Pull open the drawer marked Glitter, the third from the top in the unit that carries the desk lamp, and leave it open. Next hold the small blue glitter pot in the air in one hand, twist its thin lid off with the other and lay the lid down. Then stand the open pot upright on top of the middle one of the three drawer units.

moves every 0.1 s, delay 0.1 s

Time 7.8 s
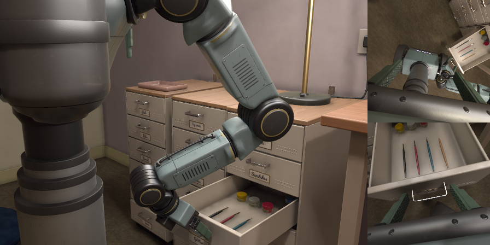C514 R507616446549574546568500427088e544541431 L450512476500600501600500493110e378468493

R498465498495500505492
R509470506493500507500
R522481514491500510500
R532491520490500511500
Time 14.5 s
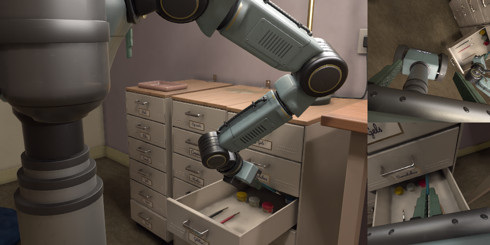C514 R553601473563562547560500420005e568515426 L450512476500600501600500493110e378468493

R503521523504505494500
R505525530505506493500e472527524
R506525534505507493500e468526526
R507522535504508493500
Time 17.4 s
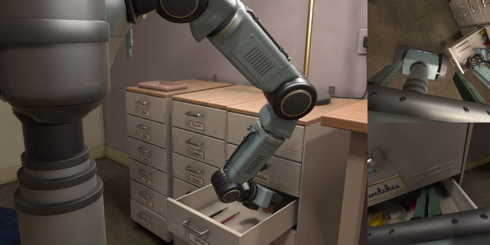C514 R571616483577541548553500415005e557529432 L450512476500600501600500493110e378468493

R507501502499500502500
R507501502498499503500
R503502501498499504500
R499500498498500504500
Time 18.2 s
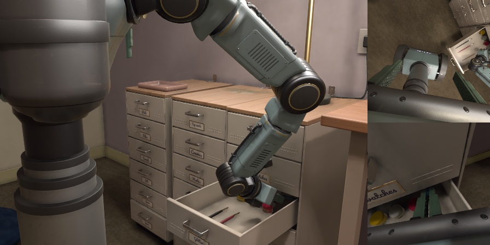C514 R571615481572551547554500416005e562523429 L450512476500600501600500493110e378468493

R488490487494498510500
R489488488492498512500
R490487488491497513500
R490488488492497512500
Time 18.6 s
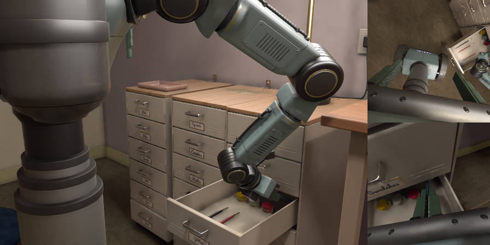C514 R566611476563564544557500418005e568516426 L450512476500600501600500493110e378468493

R489489488492497511500
R489491488493498510500
R490493489494498508500e507484495
R492495491496498506500
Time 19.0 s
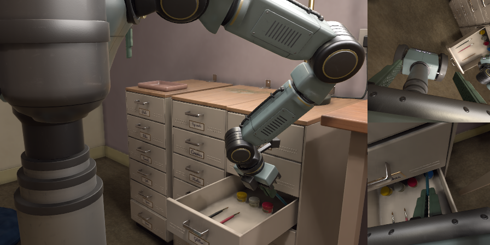C514 R561606469548580537560500420005e574505420 L450512476500600501600500493110e378468493

R494497494497499504500
R497499497
hold
hold
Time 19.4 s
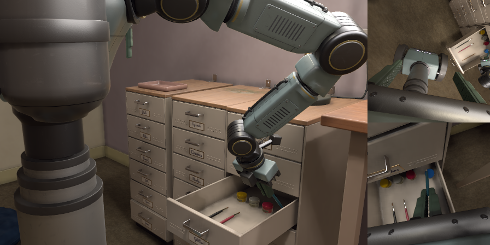C514 R559605467544583534561500421005e575503419 L450512476500600501600500493110e378468493

hold
R497491505499499501500
R491484508499498502500
R478488503498497502500
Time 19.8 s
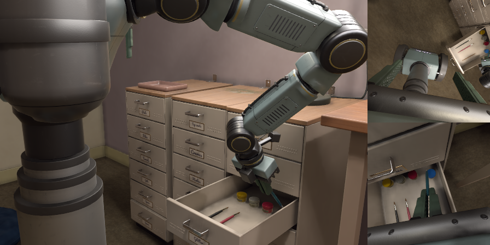C514 R557601469542584534563500422005e576502419 L450512476500600501600500493110e378468493

R465497494498496502500
R460508491499496502500
R462515491499497502500
R471517493499498501500e488521514
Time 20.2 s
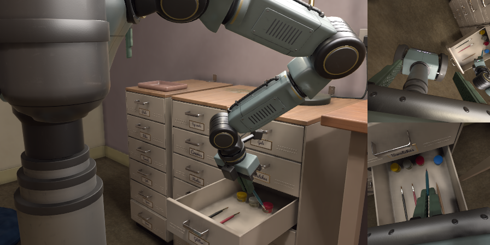C514 R541603466537586534567500426005e572508423 L450512476500600501600500493110e378468493

R480516494499498501500e490515512
R487514495497499503500
R490513494494500506500
R488515492492500510500
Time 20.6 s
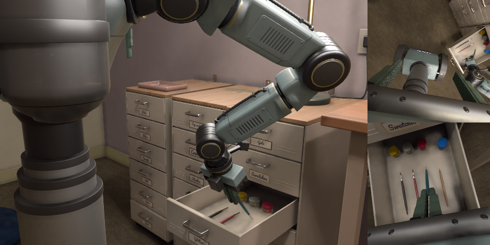C514 R535609464534588532568500427005e569513426 L450512476500600501600500493110e378468493

R487517490490500512500
R489517490489500512500
R490517492490500511500
R491520493493500508500
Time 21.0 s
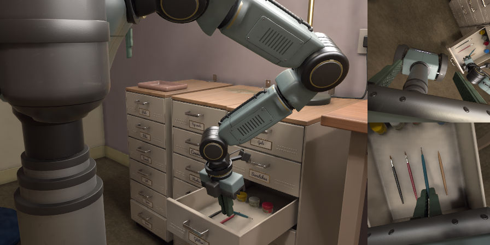C514 R529617459517597516568500427005e569513427 L450512476500600501600500493110e378468493

R492523493495500506500
R494521494497500504500
R496517496
R497515497499500500500
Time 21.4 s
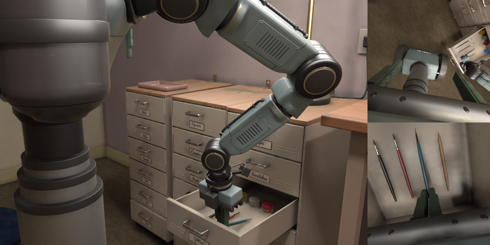C514 R527626457511599511568500427005e567517428 L450512476500600501600500493110e378468493

R498514498499500500517
R499509499
Re499500503
hold
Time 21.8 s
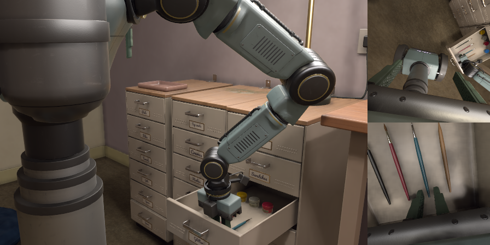C514 R526630456511599510568500427022e564520429 L450512476500600501600500493110e378468493

hold
hold
R506490504502502498500
R512482509503504496519
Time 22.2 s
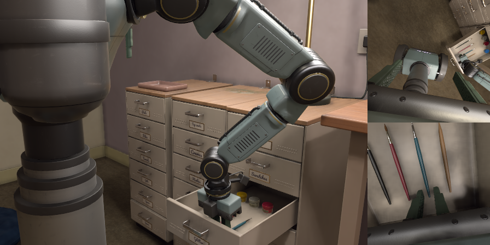C514 R526630457512599511568500427022e564520430 L450512476500600501600500493110e378468493

R519485511503508494500
R523492512504512492500
R526496512505514490500
R526497512505515489500
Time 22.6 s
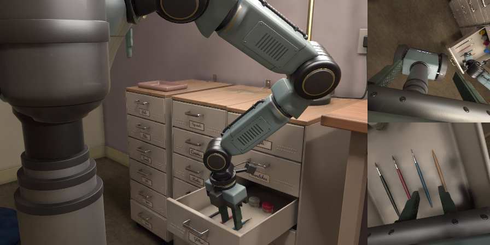C514 R535624462523596514557498418041e566517428 L450512476500600501600500493110e378468493

R525497512505515490500e496503506
R525497511505515490500
R524497511505514488500
R523497511504514487500
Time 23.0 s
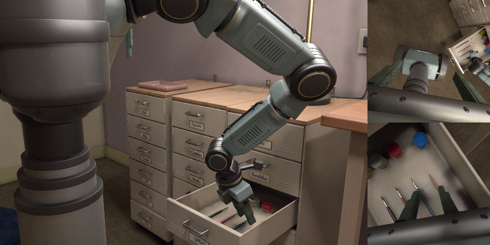C514 R546623467541590514536498407041e565518430 L450512476500600501600500493110e378468493

R523497511504513487500
R523498510503512487500
R522498509503512486500
R520498508503512485500
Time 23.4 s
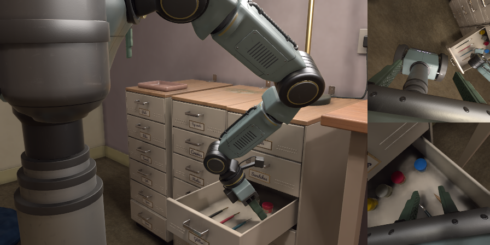C514 R556622472561579509516498401041e561522433 L450512476500600501600500493110e378468493

R518498508502510486500
R516498507501509487500e485509514
R512498505501507490500e487507512
R508498504501504493500
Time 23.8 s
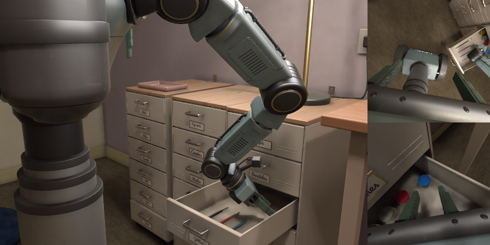C514 R564621475576565500501500400041e554527438 L450512476500600501600500493110e378468493

hold
hold
R500500500500500500500
R500500500
R501501501 L500500500500500500460
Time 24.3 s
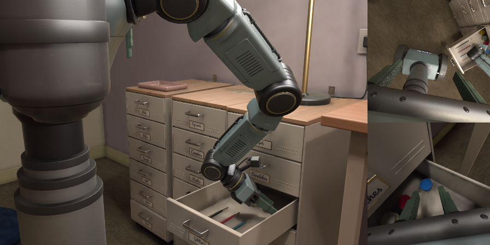C514 R566620476579562499498500400041e552529440 L450512476500600501600500493110e378468493

R506506502500498500500 L502502501502502499460
R512511503500495500500 L505504503504503498460
R513511503500495500500 L508507505505505497460
R510509502500497500500 L510509506507506496470
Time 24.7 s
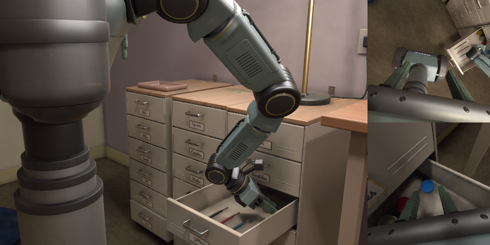C514 R569623477579561502503500400041e551530439 L452513477502600505599498490070e378468493

R508507501500498500500 L512511506509508495500
R507505500 L514511507510509495500
R506504500 L515511508510509495500
R505504501500500500486 L515512508510509494500
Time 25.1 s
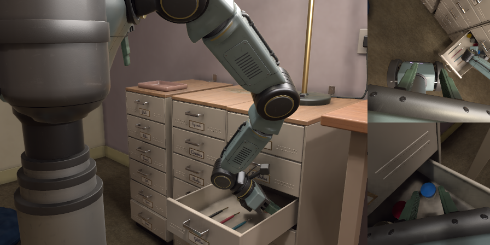C514 R572626477579561504505500400041e551531439 L457518480510598517597494477047e380470493

R503502501 L515512508510509494500
L515511508510509494500
L515511507510510494500
R499499499 L515512507510509494500
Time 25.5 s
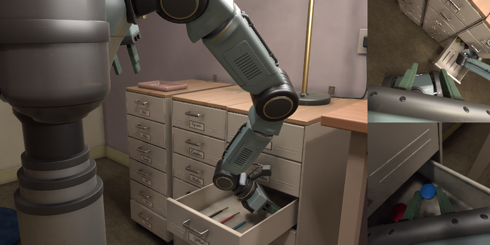C514 R574627477579561504505500400032e550531439 L465524484524592531591490460047e382474493

R494493496500499500492 L516512507510509494500
R487486493 L516511507509509494500
R482481490500496500500 L516510507509509493500
R478477488500492500500 L516510507509509492500
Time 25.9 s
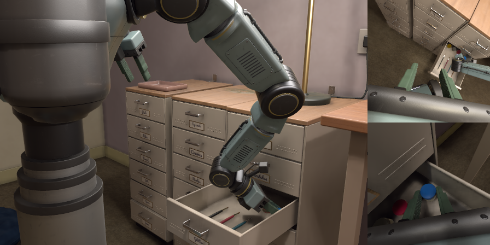C514 R568622474578562507508500400032e554528437 L472529487537584540584489447047e382478493

R475471490500488500500e518483494 L516510506509509492500
R474467495500484500500e517481496 L517510506509509493500
R478467503500482500500 L517510507509509493500
R483469510500481499500 L517510506509509492500
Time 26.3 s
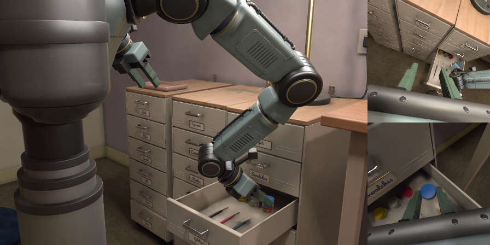C514 R559610471575562521527500404032e560522435 L478533489550575544575488435047e382482493

R486470515500481499500 L517510506509509491500e497514499
R487470516500481500500 L517509506508509491500
R487471516500481500500 L517509506508509492500
R486471515500481500500 L517509505508509492500
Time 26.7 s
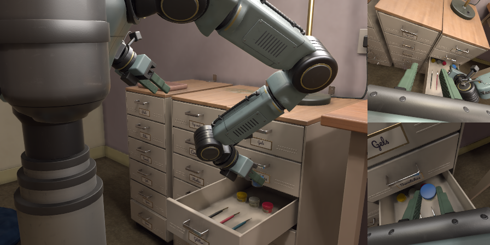C514 R552596477567562542553500415032e566514433 L486537492565562545564488424047e381489493

R486471516500481500500 L518509505508509491500
R486471515500481500500e511479493 L517509505507509490500
R486471514501481500500e511478492 L517509504507509490500
R486471515501481500500 L518508504507509491500
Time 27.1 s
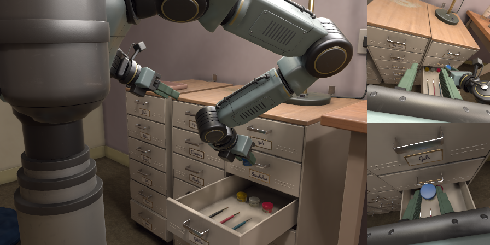C514 R545582484550562561577500437032e573503429 L495541495579545541550490414047e380501490

R485471515500481500500 L519508504507509491500
R485471514500481500500 L518507504506509490500
R485471513500481500500 L517508503506509489500
R485470513501481500500 L518508503506510489500
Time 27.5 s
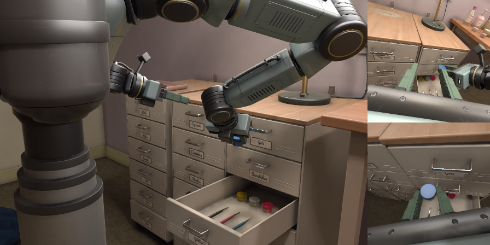C514 R538569490531562572592500461032e577495422 L503545496590529533536493407047e381513486

R485470514501481501500 L518507503506510490500
R485471513500481501500 L518507503505509490500
R485471512500481500500 L518507502505509490500
R485472512500482500500 L516507502505509490500
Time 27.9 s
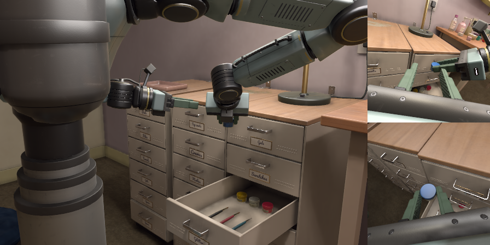C514 R532558495511562578599500486032e579489415 L510547498596515522523496403047e383524479

R487476510500485500500 L514505503504507492500
R490480508501488500500 L511505502502506493500
R493487505500491501500 L508504501502504495500e516517478
R496492503500495501500 L504503500501502497500
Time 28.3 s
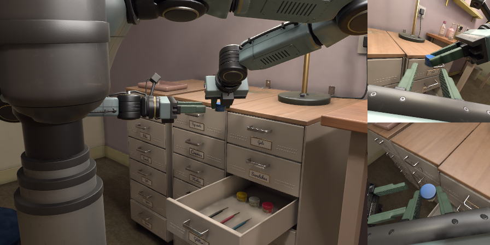C514 R527548499494561579600500507032e580485410 L516550499599502512512499401047e391538466

R498497502500498500500 L502501500500501498500
R500499501
hold
hold
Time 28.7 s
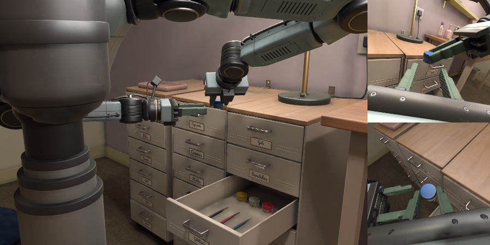C514 R526547500492562578599500510032e580484409 L516551499599500511511500401047e394541462

L508498501
L516498501
L518498501
L516499502
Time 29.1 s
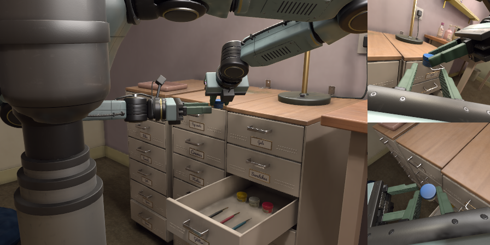C514 R526547500492562578599500510032e580484409 L521550499599500511511500401047e398540462

L514499502
L514500501
L512500501
L509500501500500500471
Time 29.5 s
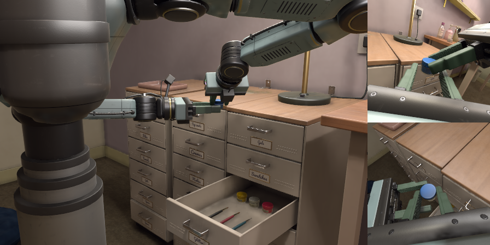C514 R526547500492562578599500510032e580484409 L528550500599500511511500401047e407538461

L505500500
hold
hold
R500500501500500500513
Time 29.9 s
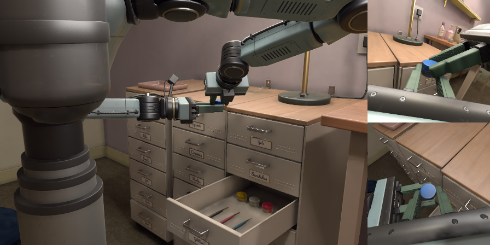C514 R526547499492562578599500510032e580484408 L529550500599500511511500401030e408537461

hold
hold
hold
R500499500 L500500501
R500496500497501500500
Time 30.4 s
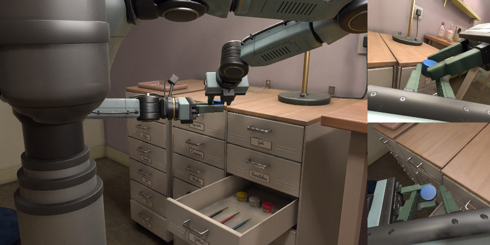C514 R526547500492562578599500510045e580484409 L529550500599500511511500401030e408537461

R500493500492505500500
R499491502484517501500
R499490502478530502500e493497552
R498493500475537504500
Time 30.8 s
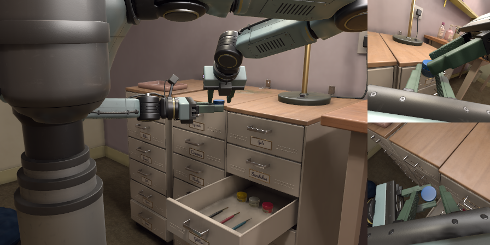C514 R526544500504574567600502492045e579483420 L529550500599500511511500401030e408537461

R499497499475540507500
R499501499476541512500
R499502500478541515500
R499502499481540518500e492497518
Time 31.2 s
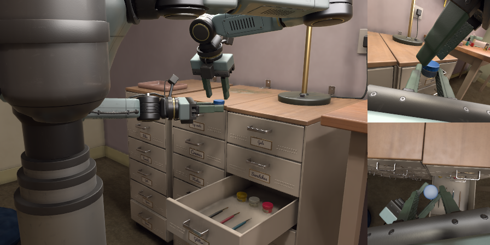C514 R526542500521592532582501443045e573482437 L529550500599500511511500401030e408537460

R499502499484539520500
R500501500491540517500
R500501500496539510500
R500501500498530504500
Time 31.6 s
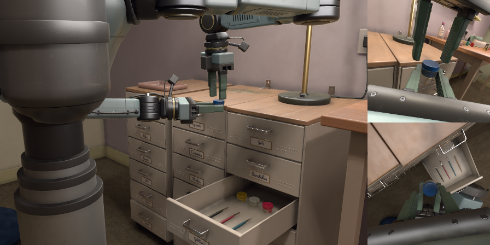C514 R526543500502600501527500404045e571482441 L529550500599500511511500401030e408537461

R500500500500519501500
R500500500500509500500
R500500500500503500500
hold
